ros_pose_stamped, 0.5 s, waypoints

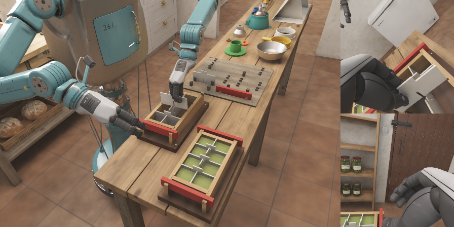R 558 -341 1059, 37 51 -78, 92 -29 24, 30, tips 15 24 124, 24 70 125, 6 69 125. L 458 -44 922, 6 -3 -100, -22 97 -5, 0, tips 16 -40 125, 25 -53 126, 7 -55 125. Base. Camera 939 -640 1479, -51 58 -63, 78 62 -6
right_pose: {position: {x: 0.5580, y: -0.3409, z: 1.0592}, orientation: {x: -0.736, y: -0.588, z: -0.322, w: 0.091}}
right_gripper: {position: 0.0304}
right_thumb: {thumb_x: 0.0149, thumb_y: 0.0241, thumb_z: 0.1241}
right_index: {index_x: 0.0235, index_y: 0.0696, index_z: 0.1251}
right_middle: {middle_x: 0.0061, middle_y: 0.0694, middle_z: 0.1252}
left_pose: {position: {x: 0.4575, y: -0.0438, z: 0.9216}, orientation: {x: -0.110, y: 0.993, z: -0.021, w: 0.028}}
left_gripper: {position: 0.0000}
left_thumb: {thumb_x: 0.0156, thumb_y: -0.0400, thumb_z: 0.1251}
left_index: {index_x: 0.0248, index_y: -0.0534, index_z: 0.1258}
left_middle: {middle_x: 0.0069, middle_y: -0.0546, middle_z: 0.1253}
base: {forward: 0.0000, left: 0.0000, turn_left: 0.000}

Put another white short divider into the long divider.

right_pose: {position: {x: 0.5583, y: -0.3411, z: 1.0590}, orientation: {x: -0.736, y: -0.588, z: -0.322, w: 0.091}}
right_gripper: {position: 0.0301}
right_thumb: {thumb_x: 0.0150, thumb_y: 0.0247, thumb_z: 0.1241}
right_middle: {middle_x: 0.0060, middle_y: 0.0695, middle_z: 0.1251}
left_pose: {position: {x: 0.4568, y: -0.0440, z: 0.9181}, orientation: {x: -0.115, y: 0.993, z: -0.020, w: 0.010}}
left_thumb: {thumb_x: 0.0163, thumb_y: -0.0471, thumb_z: 0.1223}
left_index: {index_x: 0.0227, index_y: -0.0495, index_z: 0.1244}
left_middle: {middle_x: 0.0059, middle_y: -0.0507, middle_z: 0.1232}
base: {forward: -0.0001, left: 0.0000, turn_left: 0.000}
